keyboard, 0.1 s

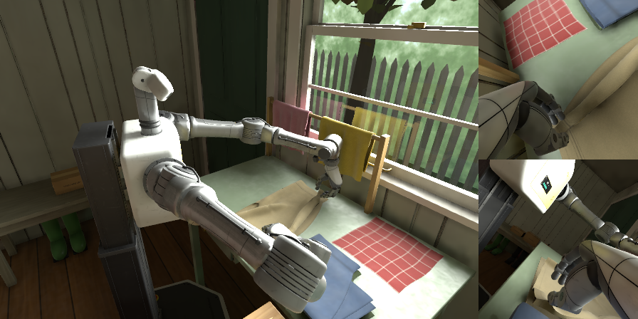R 80 740 762, -29 84 46, -45 -54 71, 20, tips 16 32 134, 25 69 135, 7 69 135, -12 70 131. L 353 742 1091, -36 85 38, -59 -52 61, 22, tips 15 -31 134, 25 -69 135, 7 -70 135, -11 -70 131. Base. Camera 1598, -1 46 89, 100 2 0

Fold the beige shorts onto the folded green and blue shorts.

R> d3 r6 s4 k1 l1 z6 thumb -1 -3 0 index 0 3 0 middle 0 3 0 ring 0 3 0 L> r7 s3 k1 l1 z8 thumb 0 3 0 index 0 -3 0 middle 0 -3 0 ring 0 -3 0
